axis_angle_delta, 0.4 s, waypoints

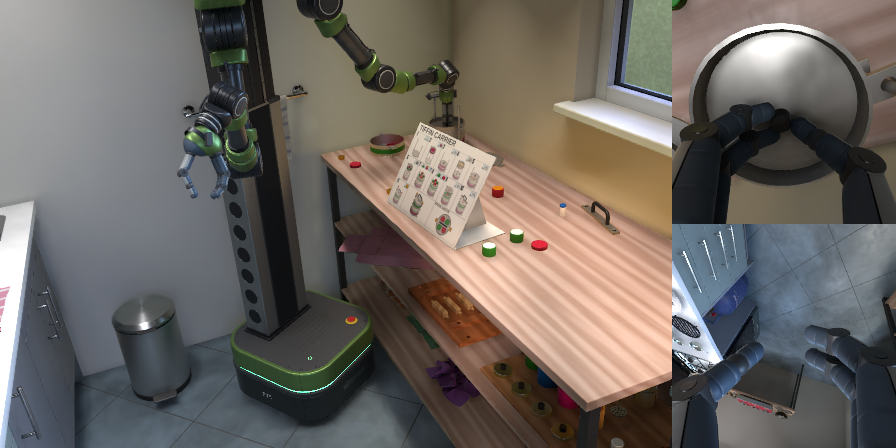R 351 -620 1180, 28 -42 -87, 36 88 -31, 36, tips 0 -27 145, 12 26 147, -12 26 147. L 233 809 883, 1 -1 -100, -53 85 -2, 11, tips 0 14 144, 12 -17 146, -12 -10 145. Base. Camera 1450 -1506 1762, -56 69 -45, 80 59 -9

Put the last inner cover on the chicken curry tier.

right position: 0.0 0.0 0.0; gripper: 3.6; thumb: 0.0 0.0 0.0; index: 0.0 0.0 0.0; middle: 0.0 0.0 0.0
left position: -1.6 -2.1 3.7; rotation: 0.59 0.26 -0.77 2.0; gripper: 1.5; thumb: 0.0 0.2 0.1; index: 0.0 0.1 0.0; middle: 0.0 -0.6 0.1
base: 0.0 0.0 0.0
